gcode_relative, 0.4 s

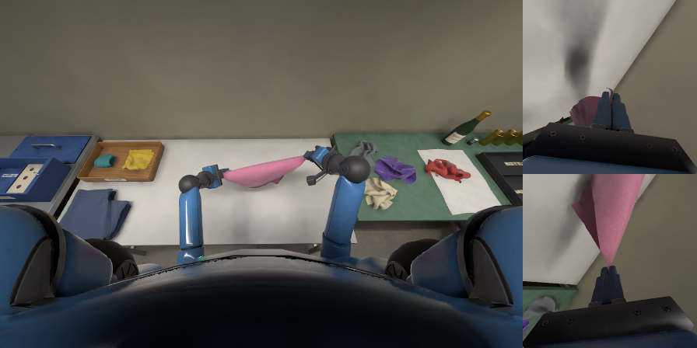R 494 -181 398, 69 31 -66, 29 72 63, 2. L 524 171 227, 64 -41 -65, 76 22 61, 6. Base. Head 0 60. Camera 97 0 946, 50 0 -87, 0 -100 0

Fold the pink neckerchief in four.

T1 G91 G1 X-10.1 Y-9.6 Z-37.8 A4.9 B1.2 C-0.2 S0.0
T2 G91 G1 X-18.4 Y11.3 Z14.0 A4.5 B-2.6 C1.3 S7.1
